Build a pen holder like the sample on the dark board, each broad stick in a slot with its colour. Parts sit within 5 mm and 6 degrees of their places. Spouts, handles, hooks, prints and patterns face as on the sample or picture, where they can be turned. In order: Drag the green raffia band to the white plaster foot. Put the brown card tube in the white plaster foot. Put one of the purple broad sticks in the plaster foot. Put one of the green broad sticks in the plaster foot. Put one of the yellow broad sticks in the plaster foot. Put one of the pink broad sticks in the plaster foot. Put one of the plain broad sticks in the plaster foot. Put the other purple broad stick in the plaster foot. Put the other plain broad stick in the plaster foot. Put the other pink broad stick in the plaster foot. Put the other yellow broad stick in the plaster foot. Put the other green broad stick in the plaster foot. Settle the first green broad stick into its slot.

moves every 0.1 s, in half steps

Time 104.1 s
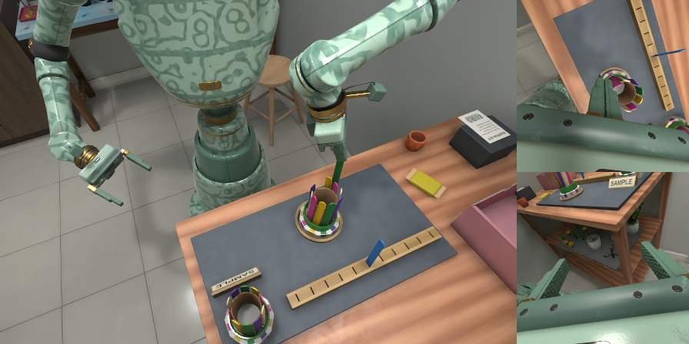C555 R412665356585533459455507411110e350612439 L541627347534594494483500401000e581556389

L436502495501462503500
L466506477501462503500
L489506477501472503500
L498502489
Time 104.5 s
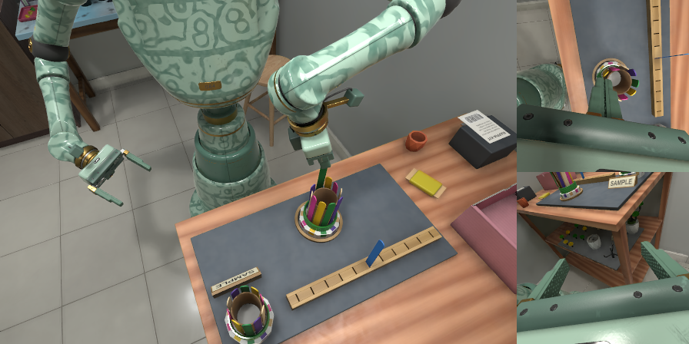C555 R412665355585533459455507411110e350612439 L534628343534594504507501400000e573559380

L501500498500498500500
hold
hold
L501500498
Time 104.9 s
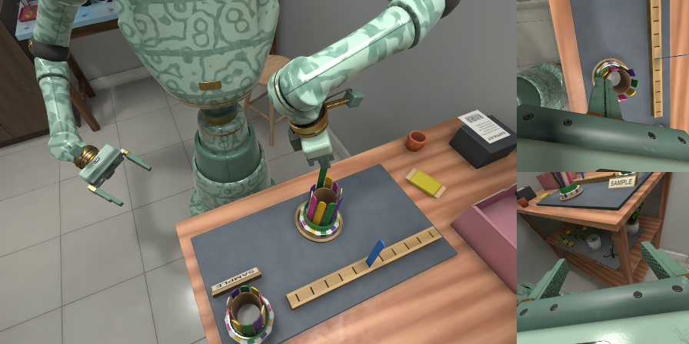C555 R412665356585533459455507411110e350612439 L534628343534594504507501400000e573559380

L502500494499498502500
L504500491
L504500491500498500500
L502500490500496500500
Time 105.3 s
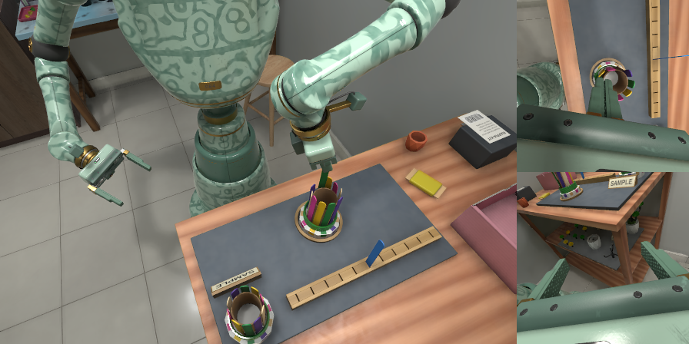C555 R412665356585533459455507411110e350612439 L535628341533594504509501400000e572559380

L503504493
L501508496
L500510500
L499510502
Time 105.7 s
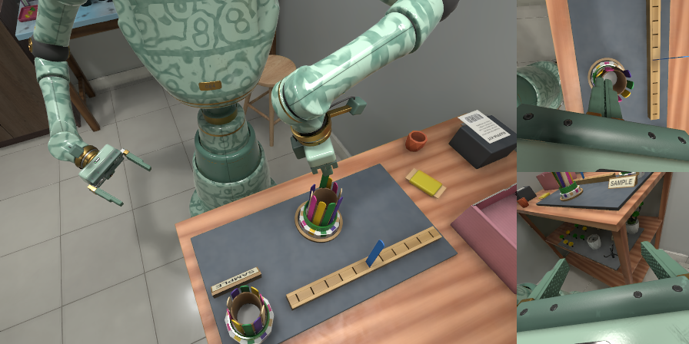C555 R412665356585533459455507411110e350612439 L535630340533594504510501401000e572561380

L499510502
L499510502
L500510500
L500510500
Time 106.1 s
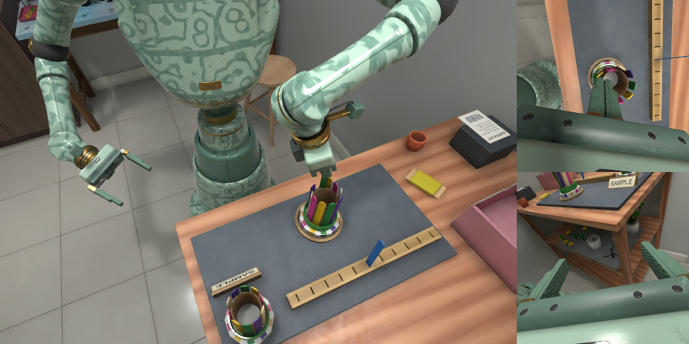C555 R412665356585533459455507411110e350612439 L535632340533594504510501401000e572562380

L502512501
L502512501
L500510500
L499510502
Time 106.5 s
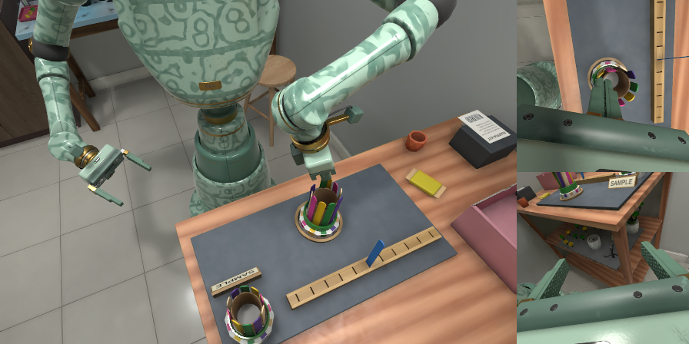C555 R412665356585533459455507411110e350612439 L535635340533594504510501401000e571564380

L500510500
L500510500
L500510500
L502510501
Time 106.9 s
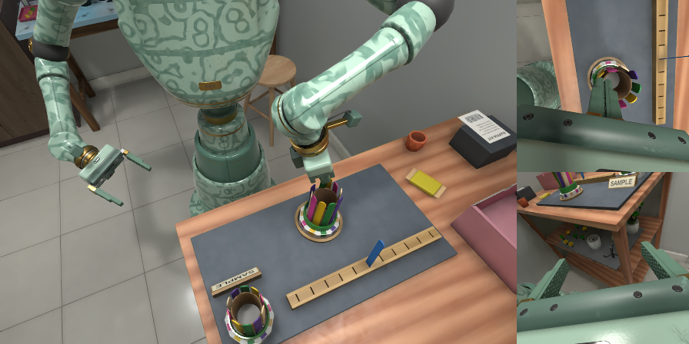C555 R412665356585533459455507411110e350612439 L535637340533594504510501401000e571565380

L502510501
L502510501
hold
L500500500500500500500
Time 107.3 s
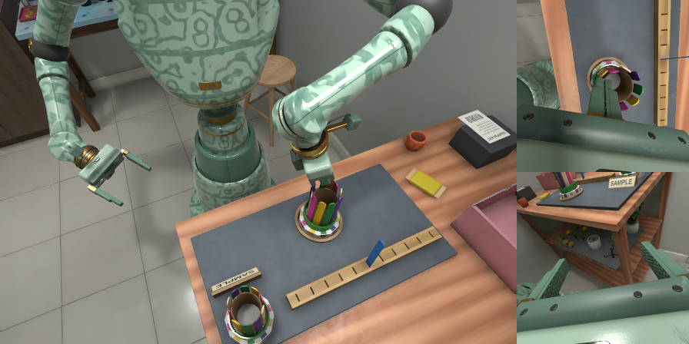C555 R412665356585533459455507411110e350612439 L535639340533594504510501401000e571566380

hold
hold
hold
L499500502500500500530
